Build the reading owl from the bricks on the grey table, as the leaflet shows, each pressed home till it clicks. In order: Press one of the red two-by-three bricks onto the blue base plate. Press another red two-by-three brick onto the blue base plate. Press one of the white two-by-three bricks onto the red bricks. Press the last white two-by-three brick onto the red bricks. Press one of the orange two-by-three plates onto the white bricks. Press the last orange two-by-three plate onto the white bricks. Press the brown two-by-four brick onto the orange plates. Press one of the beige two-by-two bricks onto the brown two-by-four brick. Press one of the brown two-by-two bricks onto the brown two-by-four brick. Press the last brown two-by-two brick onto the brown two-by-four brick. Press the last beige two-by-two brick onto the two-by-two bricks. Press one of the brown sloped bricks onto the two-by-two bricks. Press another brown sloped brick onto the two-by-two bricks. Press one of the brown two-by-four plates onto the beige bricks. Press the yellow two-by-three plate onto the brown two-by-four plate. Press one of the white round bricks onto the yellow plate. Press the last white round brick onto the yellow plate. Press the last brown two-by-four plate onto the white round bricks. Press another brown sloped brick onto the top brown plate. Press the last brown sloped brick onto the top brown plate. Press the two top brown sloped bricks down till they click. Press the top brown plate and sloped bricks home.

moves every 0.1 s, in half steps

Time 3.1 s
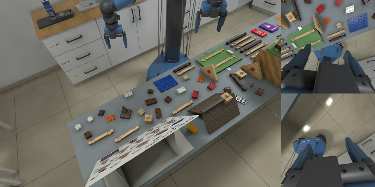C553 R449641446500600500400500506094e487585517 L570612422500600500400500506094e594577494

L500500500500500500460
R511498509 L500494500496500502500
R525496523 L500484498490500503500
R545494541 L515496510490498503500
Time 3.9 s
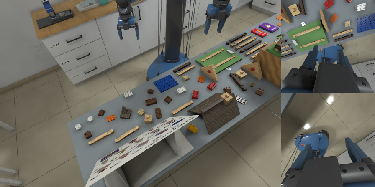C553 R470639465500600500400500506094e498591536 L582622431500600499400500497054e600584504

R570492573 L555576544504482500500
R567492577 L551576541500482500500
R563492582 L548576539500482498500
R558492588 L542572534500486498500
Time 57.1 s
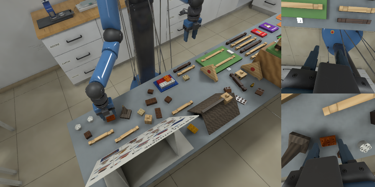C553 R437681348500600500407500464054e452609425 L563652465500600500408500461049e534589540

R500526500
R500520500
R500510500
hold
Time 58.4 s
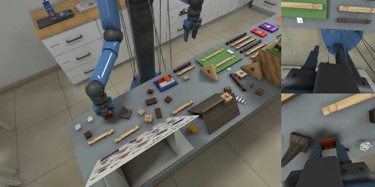C553 R437678348500600500405500468041e452609426 L563652465500600500408500461049e534589540

R517410519500522500500
R529414536500530500500
R543428552503536499500
R551454563503536499500
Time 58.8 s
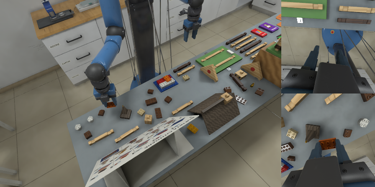C553 R443662356500600499401500487041e455610435 L563652465500600500408500461049e534589540

R556478569501536498500
R556496569500538500500
R555506565500538500500
R555512560501536498500
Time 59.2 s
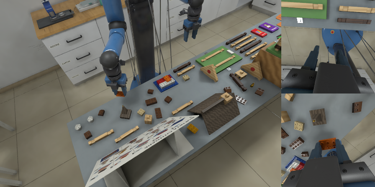C553 R457660372499600499402499519041e456610450 L563652465500600500408500461049e534589540

R556512557501536498500
R559512554501538498500
R562512552501538498500
R563512549501536498500
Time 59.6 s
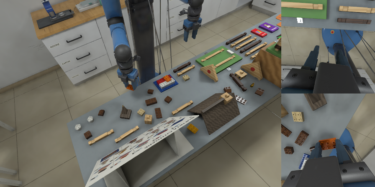C553 R470663384500600500411500546041e452609461 L563652465500600500408500461049e534589540

R566512546501536498500
R572512543501538498500
R577512541500538500500
R582514538501536498500
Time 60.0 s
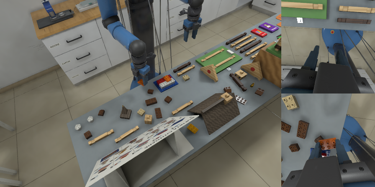C553 R484665393499600500426500567041e445608462 L563652465500600500408500461049e534589540

R588514539501536498500
R593516538501536498500
R593518536501532498500
R585520531501526498500
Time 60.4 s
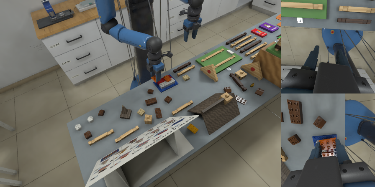C553 R506669402499600500447500585041e444609454 L563652465500600500408500461049e534589540

R571522526501520498500
R545524516
R521524506501504498500
R508516501
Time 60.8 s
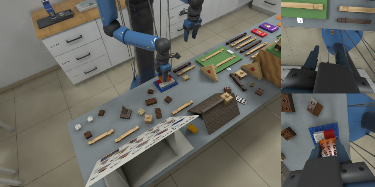C553 R514675405500600500454500589041e448610449 L563652465500600500408500461049e534589540

hold
hold
R500502500
R500506500
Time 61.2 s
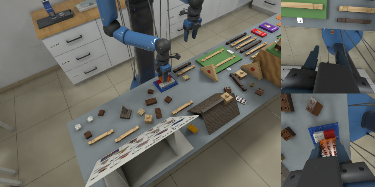C553 R515675405500600500454500589041e448610449 L563652465500600500408500461049e534589540

R500510500
R501512498
R502508501
R504504501
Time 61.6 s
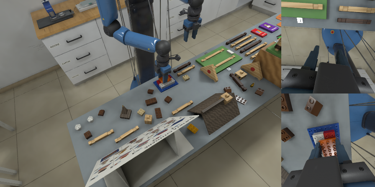C553 R515677405500600500454500589041e448610449 L563652465500600500408500461049e534589540

R502504501
R500504500
R500506500
R500508500
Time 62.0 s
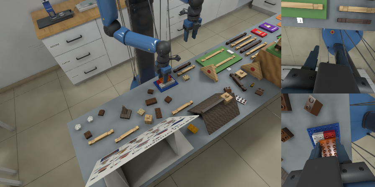C553 R515678405500600500454500589041e448610449 L563652465500600500408500461049e534589540

R500514500
R500522500
R500526500
R500528500
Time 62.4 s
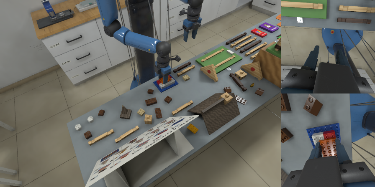C553 R515679405500600500454500589041e449610448 L563652466500600500408500461049e534589540

hold
hold
R498514499
R498502499
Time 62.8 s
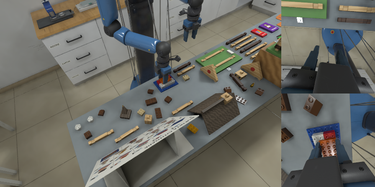C553 R515679405500600500454500589041e449610448 L563652465500600500408500461049e534589540

R500500500
hold
hold
hold
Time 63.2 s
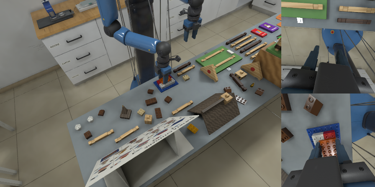C553 R515679405500600500454500589041e449610448 L563652465500600500408500461049e534589540

hold
hold
R500500500502500501510
R500500500502500501509
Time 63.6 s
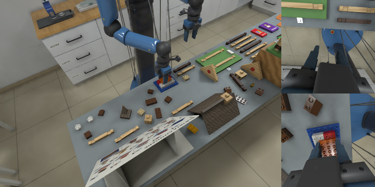C553 R515679405500600500454500589041e449610448 L563652465500600500408500461049e534589540

hold
hold
R497492497
R495476492
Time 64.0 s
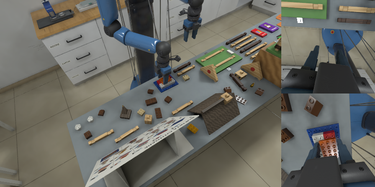C553 R515678405500600500454500589050e449610448 L563652465500600500408500461049e534589540

R484470473500504500500
R469476446500508500500
R457484425498512499494
R452492416500516500500
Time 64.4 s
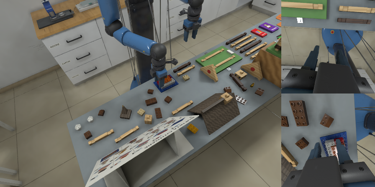C553 R507673392501600500461500592044e450610449 L563652465500600500408500461049e534589540

R452498414499516502500
R452502414499516502500
R456508422499514502500
R464514436497510501500
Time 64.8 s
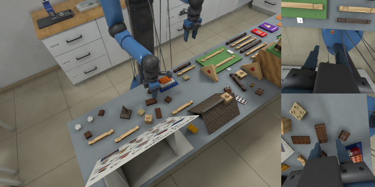C553 R497674374500600501471499596044e456610443 L563652465500600500408500461049e534589540

R475520457497506501500
R488524481
R498520495
R499510502
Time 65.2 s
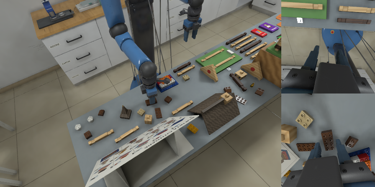C553 R495678370500600500473500596044e458610440 L563652465500600500408500461049e534589540

hold
hold
hold
R500510500
R500520500
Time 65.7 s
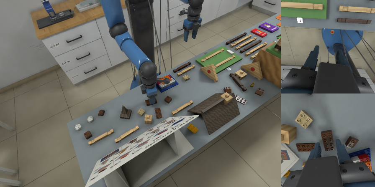C553 R495679370500600500473500596044e458610440 L563652465500600500408500461049e534589540

R500522500
R500522500
R500518500
R500510500
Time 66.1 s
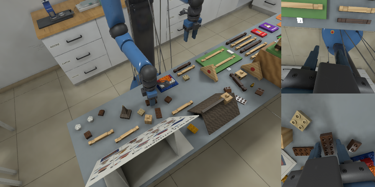C553 R495684370500600500473500596044e458610440 L563652465500600500408500461049e534589540

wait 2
R500500500500500500460
R500500500500500500460
R500500500500500500460
hold
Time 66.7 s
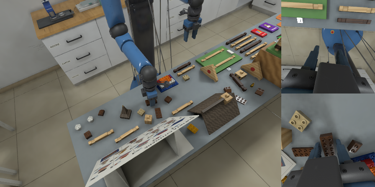C553 R495685371500600500473500596040e458610440 L563652465500600500408500461049e534589540

R500500500500500500460
hold
R500496500
R501478503
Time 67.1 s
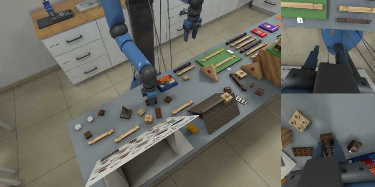C553 R495684371500600500473500596030e458610440 L563652465500600500408500461049e534589540

R507458509500498500500
R524448532500494500500
R540446559500490500500
R551458576501486498500
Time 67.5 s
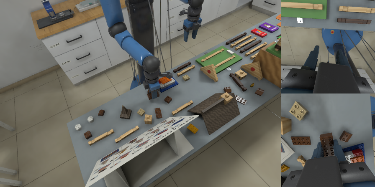C553 R500674377500600499469501595030e456610444 L563652465500600500408500461049e534589540

R557474583503484499500
R560486586502484501500
R559492583502486501500
R552500574501488498500
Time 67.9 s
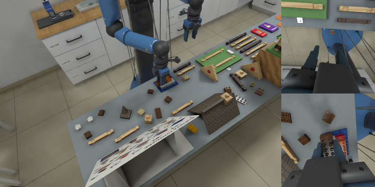C553 R513670396499600499458500591030e452610447 L563652465500600500408500461049e534589540

R543506563501492498500
R528516540
R515522518503498499500
R506516507
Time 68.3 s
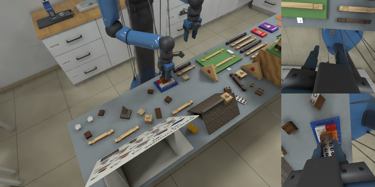C553 R519673405500600500454500589030e451610447 L563652465500600500408500461049e534589540

hold
hold
hold
R498506499
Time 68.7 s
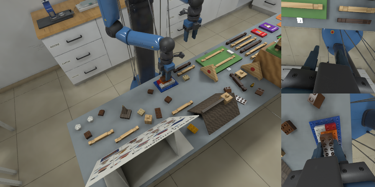C553 R520674405500600500454500589030e451610446 L563652465500600500408500461049e534589540

R499512497497500501500
R501512498
R503508499
R500506500
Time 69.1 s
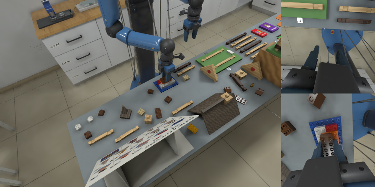C553 R520676405500600499454501589030e451610446 L563652465500600500408500461049e534589540

R500508500
R498514499
R498522499
R498528499
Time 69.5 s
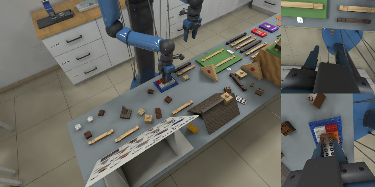C553 R520677405500600499454501589030e452610446 L563652466500600500408500461049e534589540

R497530501
hold
R497524501
R497512501
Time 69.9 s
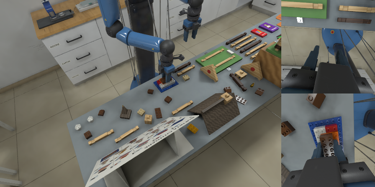C553 R520677405500600499454501589030e452610446 L563652465500600500408500461049e534589540

R497500501
R497498501
hold
R500498500
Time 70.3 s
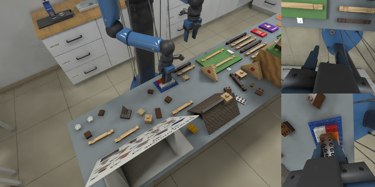C553 R520677405500600499454501589030e451610446 L563652465500600500408500461049e534589540

hold
R500498500500500500510
R500498500500500500509
hold
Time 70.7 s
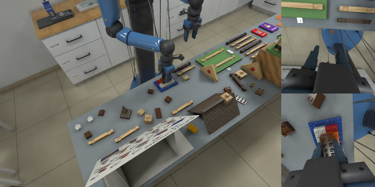C553 R520677405500600499454501589030e451610446 L563652465500600500408500461049e534589540

hold
hold
hold
R500498500
R500482500
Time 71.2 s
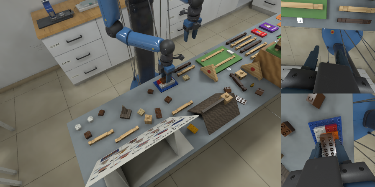C553 R520677405500600499454501589039e451610446 L563652465500600500408500461049e534589540

R506464500
R530456507
R555458512500502500504
R577480515502502501500
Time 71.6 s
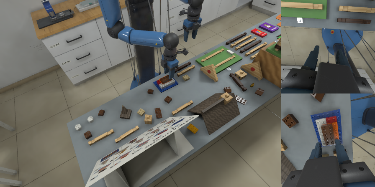C553 R526668406500600499455501589039e455610444 L563652465500600500408500461049e534589540

R587504517502502501500
R589518518500504500500
R583524518
R569528515501502498500
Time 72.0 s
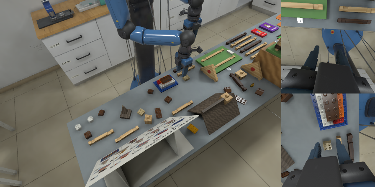C553 R545671410499600499456500590043e471609438 L563652465500600500408500461049e534589540

R552530510
R526530505
R508526503
R500516500
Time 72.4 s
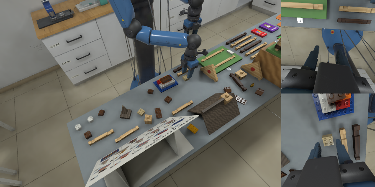C553 R552678412500600500457500590043e477608437 L563652465500600500408500461049e534589540

hold
hold
hold
R500508500
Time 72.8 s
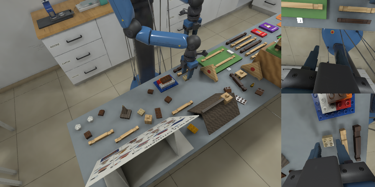C553 R552679412500600500457500590043e477608437 L563652465500600500408500461049e534589540

R500518500
R500522500
R500522500
R498518499
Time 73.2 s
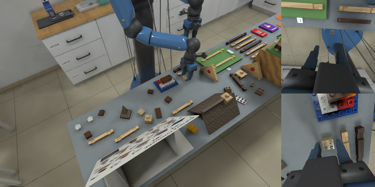C553 R552683412500600500457500590043e478607436 L563652465500600500408500461049e534589540

R500512500
hold
hold
R500498500500500500460
R500500500500500500460
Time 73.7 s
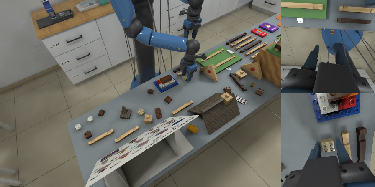C553 R552685412500600500457500590043e478607436 L563652465500600500408500461049e534589540

R500500500500500500460
hold
R500500500500500500469
hold
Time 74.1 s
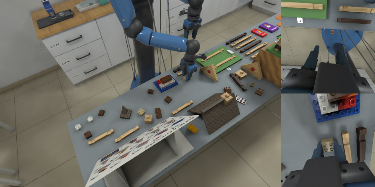C553 R552685412500600500457500590030e478607436 L563652465500600500408500461049e534589540

R500496500
R498478499
R496456499
R484434496
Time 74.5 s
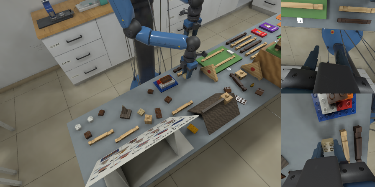C553 R552680411500600500457500590030e477608437 L563652465500600500408500461049e534589540

R470420495500498500500
R444430490
R421448484502498501500
R407472481502496501500
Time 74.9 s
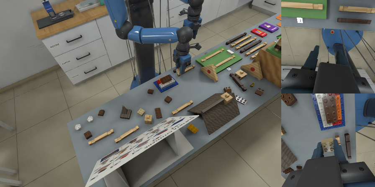C553 R540665409501600500456500590030e466610439 L563652465500600500408500461049e534589540

R404494482
R414506484499498502500
R431512485
R458520491
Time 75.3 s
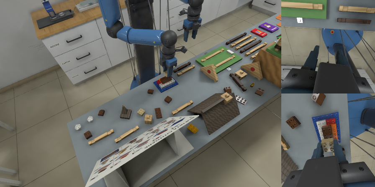C553 R521666405501600501454500589030e453610446 L563652465500600500408500461049e534589540

R482524498
R494516500
R498506499
hold
hold
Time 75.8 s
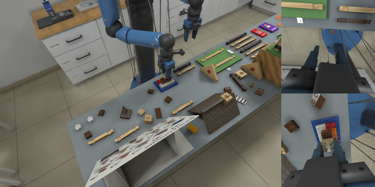C553 R519668405500600500454500589030e451610447 L563652465500600500408500461049e534589540

R502506501
R503512499499500502500
R500512500
R500510500
